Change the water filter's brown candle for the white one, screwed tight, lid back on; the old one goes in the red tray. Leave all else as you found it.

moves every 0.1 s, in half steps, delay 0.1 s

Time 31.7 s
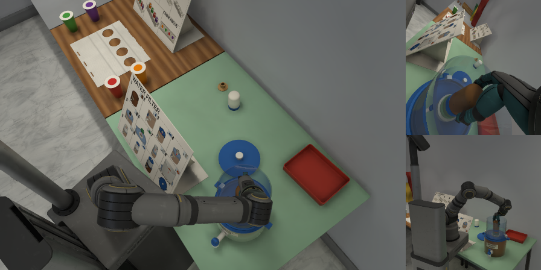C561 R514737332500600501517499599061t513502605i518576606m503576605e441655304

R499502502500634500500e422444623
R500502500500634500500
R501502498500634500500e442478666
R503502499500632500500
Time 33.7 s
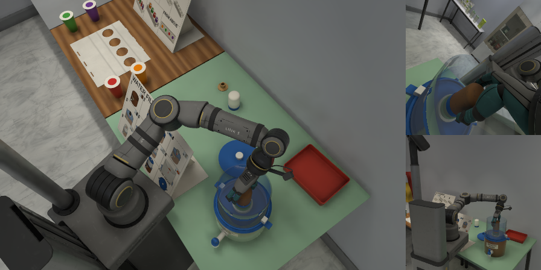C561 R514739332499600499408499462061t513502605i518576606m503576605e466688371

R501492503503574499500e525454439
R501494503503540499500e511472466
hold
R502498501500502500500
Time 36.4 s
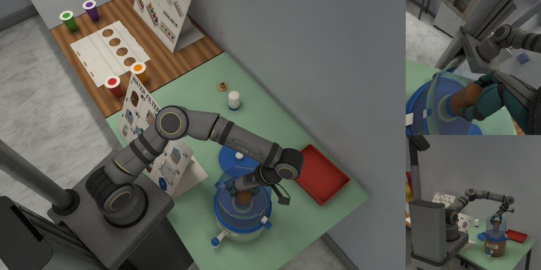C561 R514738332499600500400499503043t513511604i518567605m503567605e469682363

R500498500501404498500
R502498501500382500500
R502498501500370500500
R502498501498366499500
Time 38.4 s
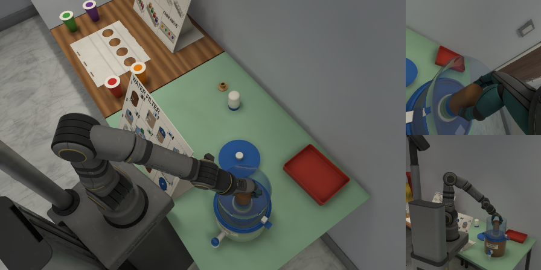C561 R514738332500600500600500509043t514511604i518567605m503566605e425646332

R502498501501436498500
R502500501500428500500
R500500500500406500500e547512435
R500500500500382500500e561526391
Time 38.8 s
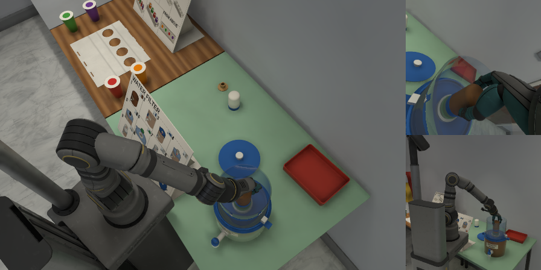C561 R514738332500600500587500549043t513511605i518566605m504566605e431647326

R501498498502368501500e568546356
R501498498502364501500
R501498496500366500500
R503498497498366499500
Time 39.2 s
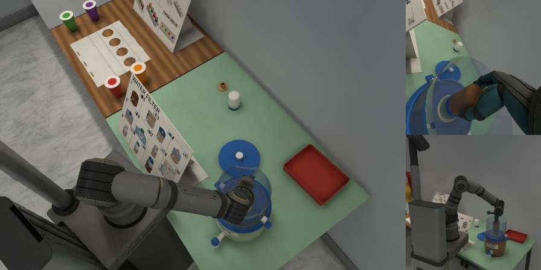C561 R514737333500600501523499597043t512510605i519566605m504566605e444656303

R503498497498364499500e595572471
R503498499498364499500
R501498498498364499500e586560520
R501498498498366499500
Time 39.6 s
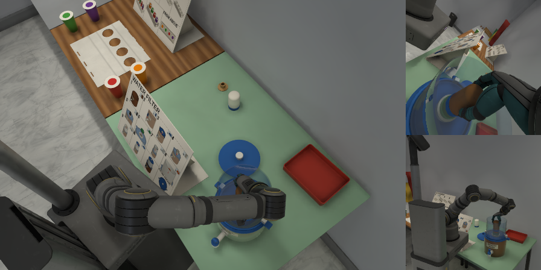C561 R514737332500600501442500581043t513511605i519566605m504566605e460669299

R501498498497366501500e562540544
R503498499497370501500
R502498501497388501500
R502498501498414499500
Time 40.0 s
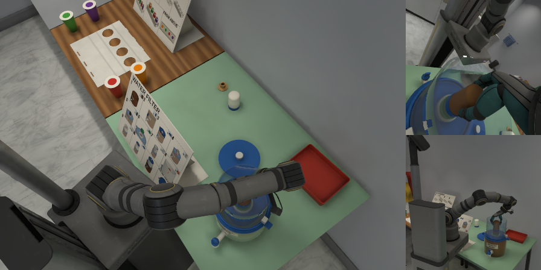C561 R514737332499600501401499512043t512511605i519566605m504566605e470675306

R502498501498450499500e505496518
Rt502521496i499488498m500493499
hold
hold
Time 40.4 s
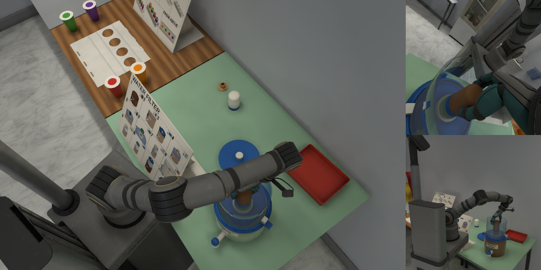C561 R514737332499600501402499482043t513511605i519566605m503566605e470674309

Rt501513498i499492499m500495499
R500498500499504497500t500503500i500498500m500499500
R500498500498506499500t500499500i500501500m500501500
R500498500500512500500t500498500i500501500m500501500
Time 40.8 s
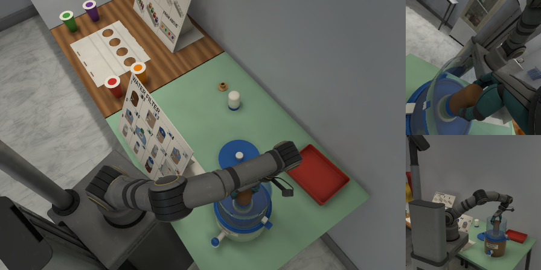C561 R514737332500600500401500483045t513510605i519567605m503567605e470674308

R502500501500532500500t500498500i500502500m500502500
R500500500500560500500t500498500i500502500m500502500
R501500498500594500500t500494500i500507500m500507500
R500500500500618500500i499507500m500507500e466480462
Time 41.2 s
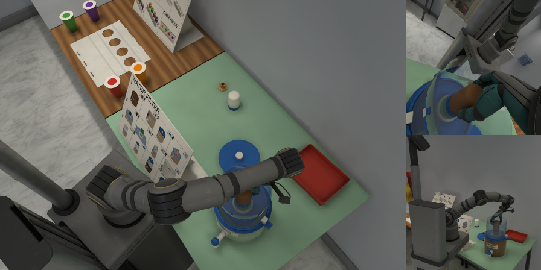C561 R514737332500600500401500517051t513507605i519571605m503570605e469675305

R500498500500630500500
R500498500500634500500i499502500
R500498500502634501500e418444473
R500498500503634499500
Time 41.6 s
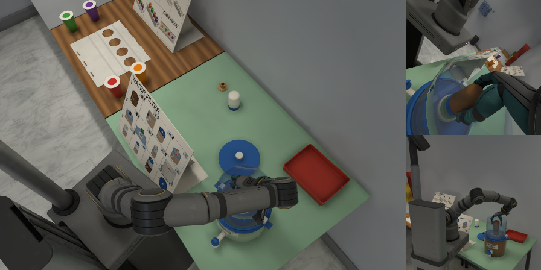C561 R514737332500600500446500584060t513503605i518576605m503575605e458667299

R499498502501634498500
R499498502500636500500e402426539
R499500502502636501500
R501500503500634500500
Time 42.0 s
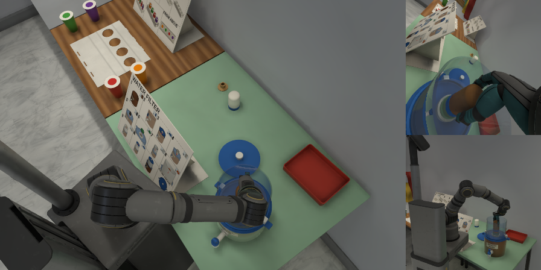C561 R514737332500600500528500596060t513503605i518576605m503575605e441654304

R502502501500634500500e421444626
R500502500500634500500
R500502500498634499500
R500500500498632499500
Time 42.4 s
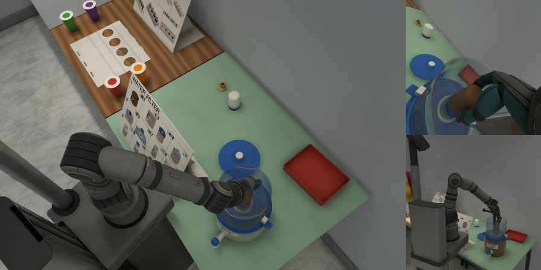C561 R514737332500600501591500542060t513503605i518576605m503575605e428646330

R502500501498626499500
R501500503500622500500e474572707
R501504503500618500500e486606701
R501502503500620500500e501636680
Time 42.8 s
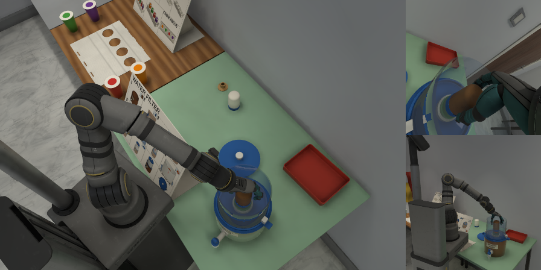C561 R514737332500600501594500465060t513503605i518576605m503575605e424657366

R502502501498624499500
R503502499498630499500
R503502499498634499500
R501500498500636500500
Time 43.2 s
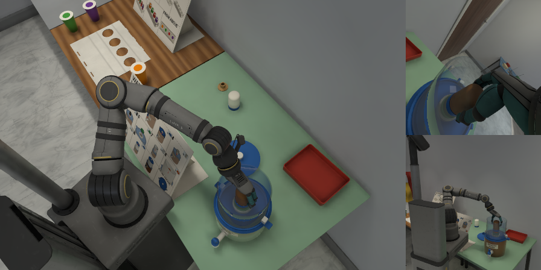C561 R514737332500600500540500408060t513503605i518576605m503575605e431686389

R501500498500636500500
R501500498500634500500
R503498499500634500500e618534457
R502498501502634501500e613504439
